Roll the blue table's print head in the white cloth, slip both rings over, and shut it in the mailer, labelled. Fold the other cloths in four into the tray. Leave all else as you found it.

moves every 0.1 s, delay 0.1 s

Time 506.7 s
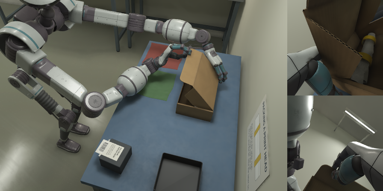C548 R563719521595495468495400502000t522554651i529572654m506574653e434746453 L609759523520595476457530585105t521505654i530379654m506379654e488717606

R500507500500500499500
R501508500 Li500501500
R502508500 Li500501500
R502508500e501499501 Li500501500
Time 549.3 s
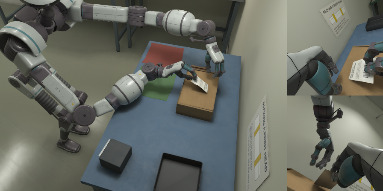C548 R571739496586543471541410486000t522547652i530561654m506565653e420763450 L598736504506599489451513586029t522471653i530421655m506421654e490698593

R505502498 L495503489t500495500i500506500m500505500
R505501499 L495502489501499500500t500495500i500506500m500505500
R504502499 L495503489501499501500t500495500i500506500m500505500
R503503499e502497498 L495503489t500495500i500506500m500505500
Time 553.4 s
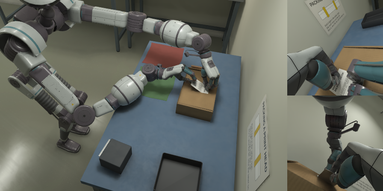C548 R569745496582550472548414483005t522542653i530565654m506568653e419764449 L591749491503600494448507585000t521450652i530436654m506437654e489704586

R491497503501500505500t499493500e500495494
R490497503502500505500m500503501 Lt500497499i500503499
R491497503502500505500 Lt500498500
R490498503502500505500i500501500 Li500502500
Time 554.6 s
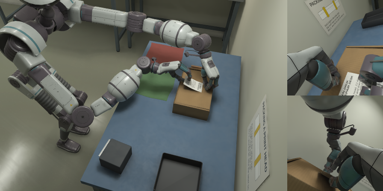C548 R561744499573564476561423479021t521536653i530577655m506577654e419762446 L591749491503600494448507585000t521451652i530436655m506437654e489704586

Lt500498499
hold
L500500500t500498500
L500498500
Rt500500501 L500496500500501500500
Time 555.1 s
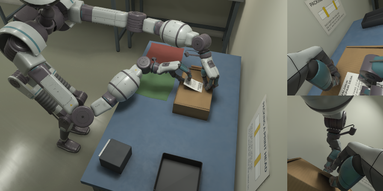C548 R561744499573564476561423479020t521537653i530577655m506577654e419762446 L591749491503600494448507585000t521451653i530436655m506437654e489704586

L499494500
L498492500500502500500
L498491501500502499500
L498491501500503500500
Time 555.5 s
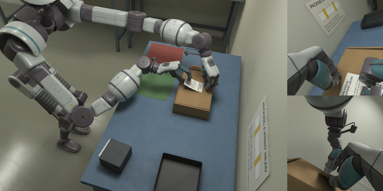C548 R561744499573564476561423479020t521536654i530577655m506577654e419762446 L590746491504600494450507586000t521451653i530436655m506437654e489703587

R502501499499500499500 L496494502500503500500e502495505
R504501499499500498500t500500499 L494496501500504500500t501498499
R506502498499500497500 L492498503500505500500
R506501499499500497500 L492498503500505500500
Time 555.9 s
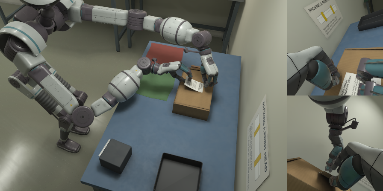C548 R562744498574562475559422480020t521537653i530577655m506577654e419762447 L588744492504600494455507589000t521451653i530436655m506437654e490702589

R506502498499500497500 L492499503500505500500
R505501499499500497500e501499500 L493500502500504500500
R504501499t499499500 L495500501500503501500t501497500i500503499
L497500501500502501500
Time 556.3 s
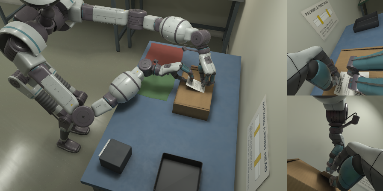C548 R564745498576559474556419481020t521536653i530577655m506577654e419762447 L585744493503600493460507591000t521451653i530436655m506437654e490703592

R501500499
hold
hold
Rt500500501
hold
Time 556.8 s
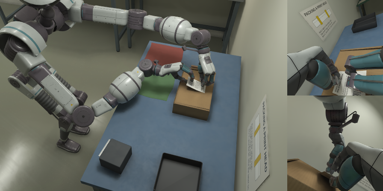C548 R565745498576559474556419481021t521536653i530577655m506577654e419762447 L585744493503600493461507592000t521450653i530436655m506437654e490703592

Rt501500500 L500501500i500502499
Rt501501500 L500503500t500498499
L499505500
L499507500
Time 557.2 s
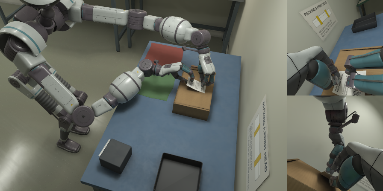C548 R565745498576559474556419481020t521536653i530577655m506577654e419762447 L585744493503600493461507592000t521450653i530435654m506437654e490704592

L499508501
L499509501i499503499
L498508501
Rt500500499 L499507500
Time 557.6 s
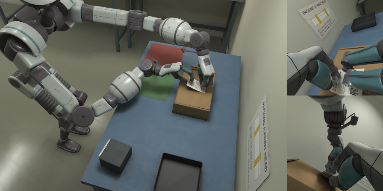C548 R565745498576559474556419481020t521536654i530577655m506577654e419762447 L584748493503600493461507592000t521450653i530436654m506437654e490706593

L499505500t501497499
L500504500
L500503500
Lt501495499i500504499
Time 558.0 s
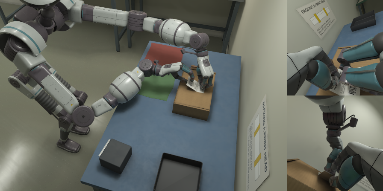C548 R565745498576559474556419481020t521536653i530577655m506577654e419762447 L584749493503600493461507592000t521450653i530435654m506437654e490706593

L500503500t501495498
hold
hold
Rt500500501
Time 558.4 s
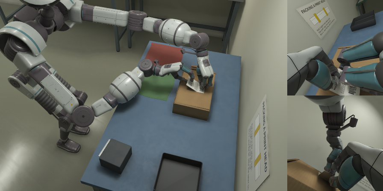C548 R565745498576559474556419481020t521536653i530577655m506577654e419762447 L584749493503600493461507592000t521450652i530436655m506437654e490706593

hold
hold
hold
Lt501496499
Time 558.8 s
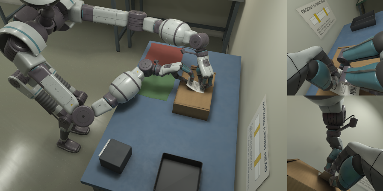C548 R565745498576559474556419481020t521536654i530577655m506577654e419762447 L584749493503600493461507592000t521450652i530436655m506437654e490707593

hold
R500500500
R499500501
R498501501 Li500503499
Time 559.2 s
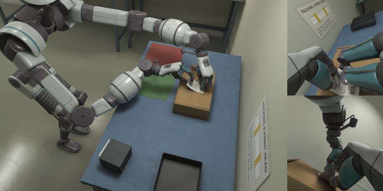C548 R564744498576559474556419481020t521536654i530577655m506577654e419762447 L584749493503600493461507592000t521450652i530436655m506437654e490706593

R497501501501500501500
R495500501t500500499
R495498502500500501500
R494499502500500502500
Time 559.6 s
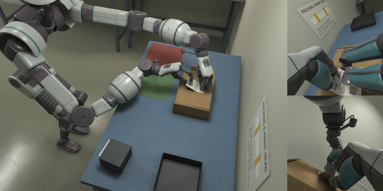C548 R563745498576560474557420481021t521535654i530577655m506577654e419763447 L584749493503600493461507592000t521450652i530436655m506437654e490706593

R495499502 Lt500496498
R496500501
R498500501 Li500502499
Lt500497499m500501500
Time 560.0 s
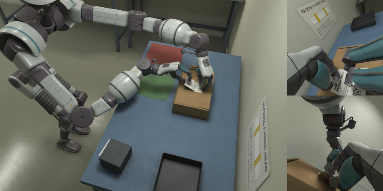C548 R562745499575561474558421481021t521535653i530577655m506577654e418763447 L584749493503600493461507592000t521450652i530436655m506437654e490707593

hold
Rt500501500 Lt500497499
Rt500502500
Rt500503500
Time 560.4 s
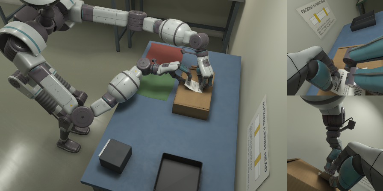C548 R561745499575561474558421481020t522536653i530577655m506577654e418763447 L584749493503600493461507592000t521450652i530436655m506438654e490707593

hold
Rt500498500i500504499m500504500
R501499500t500493500i500507499m500507500 Li500502499
Rt500490500i500510500m500510500
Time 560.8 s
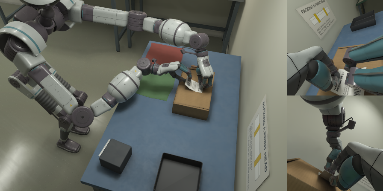C548 R561745499575561474558421481021t522537653i530579654m506579654e419763447 L584749493503600493461507592000t521450652i530436655m506438654e490707593

R501498499500500499500t500489500i500511500m500511500
R501498499500500498500t500489500i500511500m500511500
R502498499t500489500i500511500m500511500
R502498500499500499500t500488500i500511500m500511500
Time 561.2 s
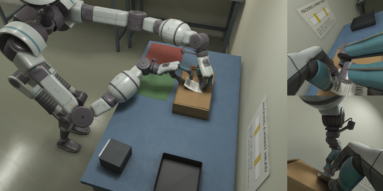C548 R562743499576560474556420481048t521524653i530592654m506593654e419763447 L584749493503600493461507592000t521450652i531436654m506438654e490707593

R502498500499500499500i500508500
R502498500499500498500
R502498499
R502497499500500498500
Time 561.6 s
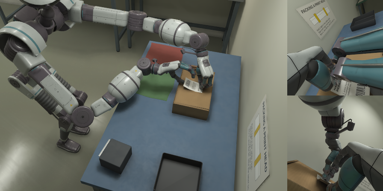C548 R562742498577558474555418482067t521514653i530602654m506602654e419763447 L584749493503600493461507592000t521450652i531436654m506438654e490707593

hold
R501498500500500498500
R501497500
R502497500499500498500
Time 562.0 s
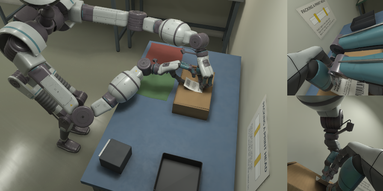C548 R563741498578556473553417482068t521514653i530602654m506602654e419763447 L584749493503600493461507592000t521450652i531436654m506438654e490707593

R502497499e501496497
R502498499499500499500
R502497499499500499500
R502498500
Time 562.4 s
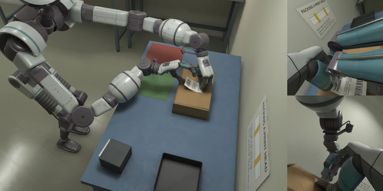C548 R563740498579554473552416483067t521514653i530601654m506602654e419762447 L584749493503600493461507592000t521450652i531435654m506438654e490706593

R502498500500500498500i500502501
R501498499i500503501
Ri500505501 Lt499501500i500499500m500499500
Lt500499500i500501500m500500499
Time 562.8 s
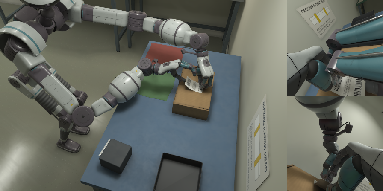C548 R564739498580553473550415483066t521514653i530599655m506602654e419762447 L584749493502600493461507592000t521450652i531435654m506438654e490706593

R501500500i500506500 Lt500501500i500501500m500499500
Ri500506500 Lt500497499i500503499m500501500
Ri500507500 Lm500501500
Li500503499
Lt500501500i499500500m500499500
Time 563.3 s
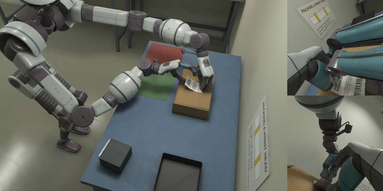C548 R564739498580553473550415483067t521514653i530600655m506602654e419762447 L584749493502600494461507592000t521450651i531435655m506437654e490706593

Ri500508499
R500500500
R499500501 Lt500499500i500501500
R497500501i501507500 Lt501496499i500504499m500501500
R497500501
R496501501 Lt501496499
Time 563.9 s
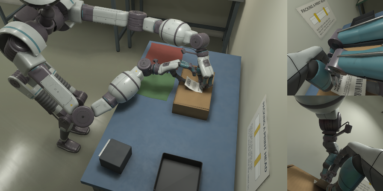C548 R563739498580553473550415483069t521514653i530604654m506602654e419763447 L584749493502600493461507592000t521450651i530436655m506437654e490706593

R496501501 Lt500500501i500501500m500499500
R496501501i500502500 Lt500499500m500499500
R498501501i500498500 Lt501496499i500503499m500501500
R499502501i500495500 Lm500502499
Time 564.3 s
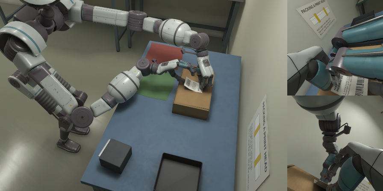C548 R561739499580553473550415483071t521514653i530608654m506602654e418763447 L584749493503600493461507592000t520450652i530435655m506436654e490706593

hold
Ri500497500
hold
hold
R499500500
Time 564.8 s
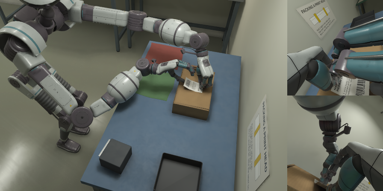C548 R561740499580553473550415483068t521513653i530603654m506602654e418764447 L584749493503600493461507592000t521450652i531436655m506438653e490706593

R497500501500500501500
R494501501
R493501502501500502500
R491502502501500503500e498499496
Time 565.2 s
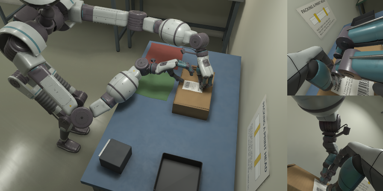C548 R559740499580554473551416483068t521513653i530603654m506602654e417764446 L584749493503600493461507592000t521450652i531436655m506438653e490706593

R491501503501500503500e498498495
R490502503501500503500
R490501503501500503500
R490502503501500503500
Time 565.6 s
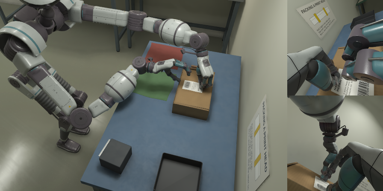C548 R555740501577558474555418481068t521513653i530603654m506602654e416764445 L584749493503600493461507592000t521450652i531436655m506438653e490706593

R490501503
R491502503501500502500
R492501502501500503500
R494501502
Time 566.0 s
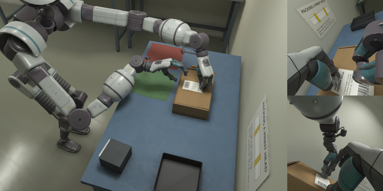C548 R551741502576560475557420481068t521513653i530603654m506602654e415765444 L584749493503600493461507592000t521450652i531436655m506438653e490706593

R496501501
Lt500497499
Li500502499
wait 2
R499502500500500501500t500504500i500496500m500497500 L500501500
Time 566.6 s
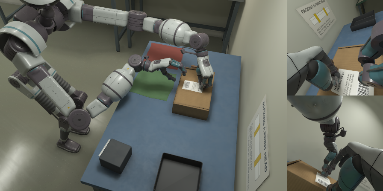C548 R550741502575561475558421481068t521513653i530603654m506602654e414765444 L584749493503600493461507592000t520450652i531436655m506438653e490706593

R498504500t500507500i500492500m500493500 L499499500
R495506501501500502500t500510500i500490500m500490500 L498496500
R493508502501500502500t500511500i500489500m500489500e497501498 L497493501t500501500i499500500m500499501
R492509503501500503500t500510500i500489500m500489500 L494492502
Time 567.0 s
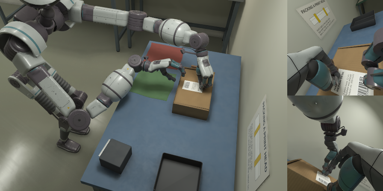C548 R548743503574563475559422480052t521521653i530594654m506594654e413766444 L583748493503600494461507592000t520450652i531436655m506438653e490706595

R492511502501500503500t500509500i500489500m500489500 L492494502
R492511502501500503500t500509500i500489500m500489500 L489497503t501499500
R492512502501500503500t500509500i500489500m500489500 L488499504t501496499i500503499m500501499
R492512503501500503500t500509500i500489500m500489500 L487501504t501495499i500504499e500501519
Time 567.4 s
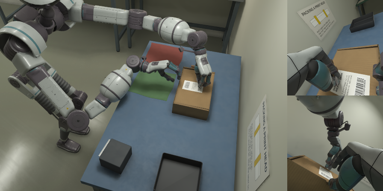C548 R545747503572566476562425479026t522533653i530580655m506580654e411768444 L580746494503600494461507592000t520451652i530435655m506437654e490707601

R493512503501500503500t500510500i500495500m500495500 L487502504t501498500i500502500
R495512502501500503500t500506500m500499500 L490503503t501500500m500499500
R497513501t500503499i500497499m500498499e497503500 L493505502i500501499m500499500
R498514501501500502500t500499500i500499500m500498500e498502500 L498507501m500500501
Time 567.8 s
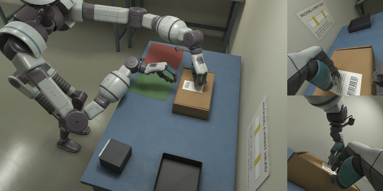C548 R542752505569569477565427478010t522543653i530573655m506573654e410769444 L575747496503600493461507592000t520450652i530436655m506437654e490708606

R498515500501500502500t500502500i500498500 L500508500i500501499m500501500
R498514501501500503500t500505499i500498499m500500499 L500506500t501498500
R498515501t499500500i500499500m500500501 L500504500
R499514501500500502500t500499500i500501500m500501500 Lt501497499i500503499
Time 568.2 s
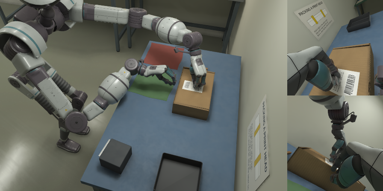C548 R541758505567571478567430477004t522545652i530570654m506571654e408771444 L575749496503600493461507592000t521450652i530435654m506437654e490709606

R499515501501500503500t500504499i500498500m500498500 Lt501495499i499504499
R500514500t500500501i500500501m500499500 L500502500
R499513501501500502500t500501500i499500500m500499500e498501500 L499501500t501496499m500501499
R499510500t500505499i500496499m500498499 L498498500i500504498
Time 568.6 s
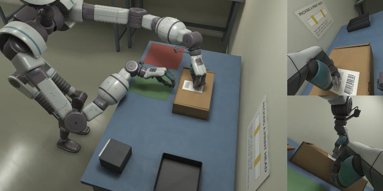C548 R541764505565573478569432477004t522546653i530570655m506570654e407773445 L575749496503600493461507592000t520449652i530435655m506437654e490709606

R500505500500500501500t500500501i500501500m500501500 L497495500
R500504500t500499501 L496493501t501500500i500501499m500500501
L494492502i500501500m500500501
L492494503
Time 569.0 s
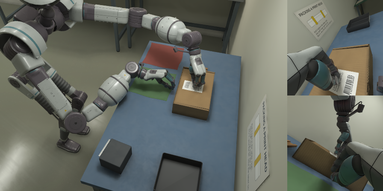C548 R541766505564574478570433477004t521546653i530570654m506571654e406773445 L573748496503600494461507592000t520449652i530435654m506437654e490708608

Rt500499500 L489497504
L488500504m500500499
L489502503i500502499
L493504502
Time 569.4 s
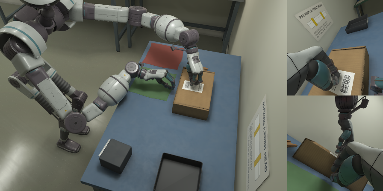C548 R541766505564574479570433477005t521545653i530571655m506571654e406773445 L569747497503600493461507592000t520450652i530435655m506437654e490709613

L496507501
L498508500
L500508500
L500505500
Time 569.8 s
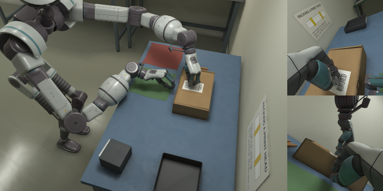C548 R541766505564574478570433477005t521545653i530571655m506571654e406773445 L568749498503600494461507592000t520450652i530435655m506437654e489710614

L500503500t501499500
hold
Lt501496499i499504499m500501500
L500501500t501495499i499505499
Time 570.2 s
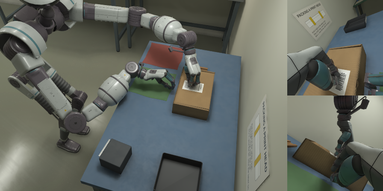C548 R540766505564574478570433477005t521545653i530571655m506571654e406773445 L568750498503600493461507592000t520449652i530435655m506437654e489711614

L499500500
L498497500m500501499
L497494501t501500500i500502499m500500499e501494504
L496491502m501500500
